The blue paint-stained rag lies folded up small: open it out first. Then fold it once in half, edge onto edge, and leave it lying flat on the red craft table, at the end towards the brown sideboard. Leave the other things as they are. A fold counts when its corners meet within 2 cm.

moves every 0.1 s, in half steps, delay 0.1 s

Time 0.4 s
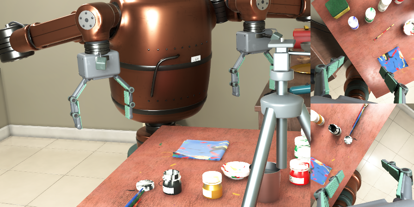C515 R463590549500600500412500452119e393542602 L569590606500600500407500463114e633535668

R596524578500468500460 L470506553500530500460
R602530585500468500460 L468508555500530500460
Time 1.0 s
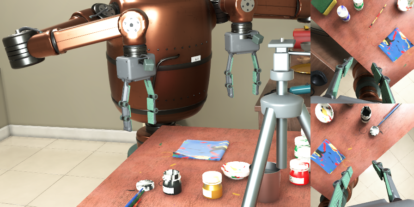C515 R485596567499600500427499432069e401546597 L562591617500600499401500485064e634537670

R601534583499468498460e570514467 L468508553502532499460
R601536583500468500462e576520467 L466508554502530501467
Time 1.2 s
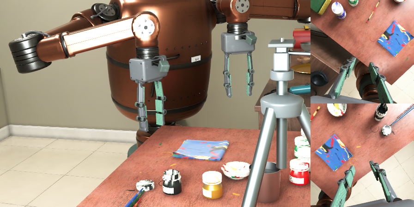C515 R495600575500600500435500424047e408548593 L559592622500600500400500496041e634537670

R601538583500468500500 L466510556501532502500
R601540583502468499500 L468510555501530502500
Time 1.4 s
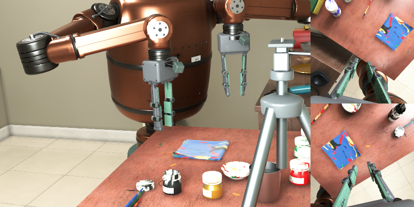C515 R501602580499600500440499420033e412549592 L557593626500600500400500503028e634538670

R598542580501468498500 L470512553500530500500
R593542577501468498500e591536482 L471512550500530500500
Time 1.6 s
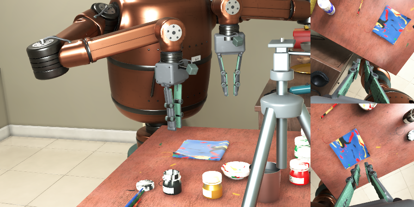C515 R509606587499600500447499415018e419553589 L555594630500600500401500511017e634538670

R582540568499468498500e578512483 L472510546500532500500
R567534558499468498500e567500487 L476510538502532499500
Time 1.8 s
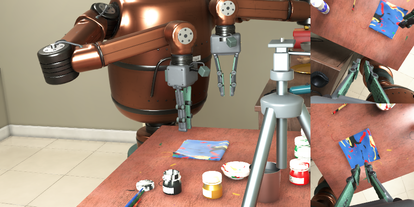C515 R517609593500600500455500411018e427556588 L552595634500600499402500519017e634539670

R547524540499474498500 L483506528502526499500
R526514524
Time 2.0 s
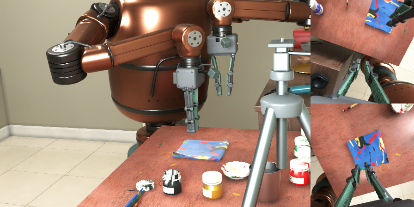C515 R522612597500600500463500407018e433556586 L551595637500600499404500528017e634540669

hold
R503502503 L499500502
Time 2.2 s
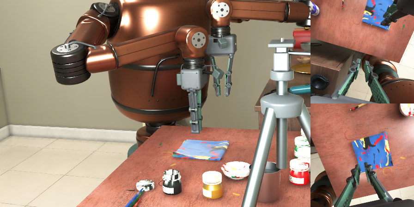C515 R524613599500600500467500406018e436557586 L550596638500600500405501532017e633540669

hold
hold
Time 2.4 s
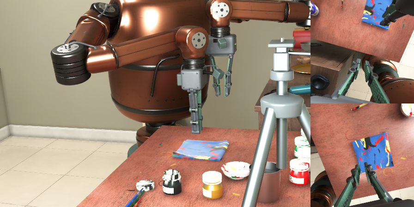C515 R524613599500600500467500405018e436557586 L550596638500600500405500533017e633540669

R485514504
R469528509
R462544513
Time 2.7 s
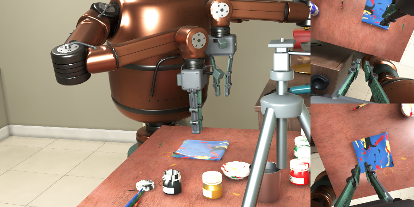C515 R523614599500600500467500405018e434558586 L550596638500600500405500533017e633540669

R465548510
R479542508
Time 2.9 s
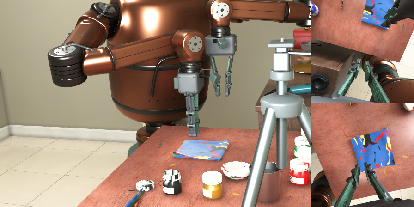C515 R520618600500600500467500405018e431559587 L550596638500600500405500533017e633540669

R488532503
hold
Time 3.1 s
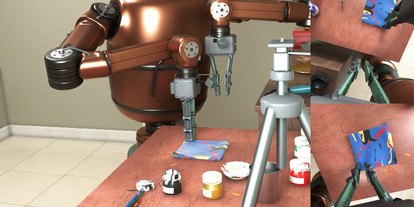C515 R519620601501600500467500405018e430560588 L550596638500600500405500533017e633540669

R498510501
R498508501501500502500
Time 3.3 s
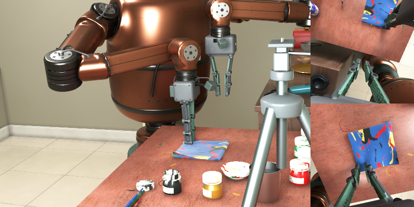C515 R518622601501600500467500405018e429561588 L550596638500600500405500533017e633540669

hold
hold
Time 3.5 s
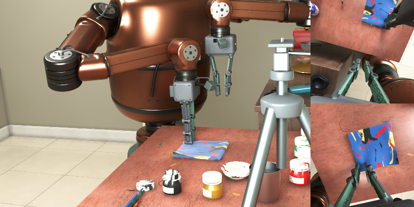C515 R518622601501600500467500405018e429561588 L550596638500600500405500533017e633540669

hold
R498506501
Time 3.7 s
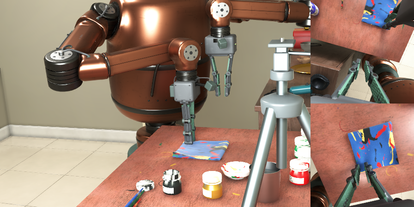C515 R519622601500600500468500405018e430561588 L550596638500600500405500533017e633540669

R498504501500500500491
R498504501500500500491
R498506501500500500491
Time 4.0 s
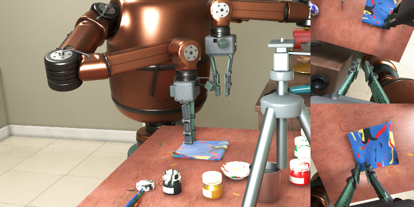C515 R518622601500600500468500405016e430561588 L550596638500600500405500533017e633540669

R498504501500500500493
R498504501
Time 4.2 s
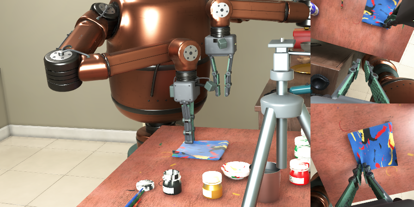C515 R518622601501600500468500405006e429561588 L550596638500600500405500533017e633540669

R498504501501500502495
hold
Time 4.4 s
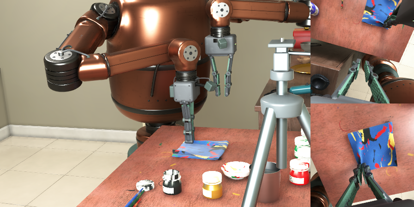C515 R518622601501600500468500405003e429561588 L550596638500600500405500533017e633540669

hold
hold
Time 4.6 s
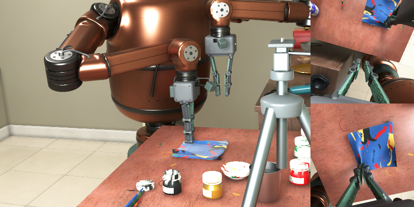C515 R518622601500600500468500405002e430561588 L550596638500600500405500533017e633540669

R498502501500500500500
hold
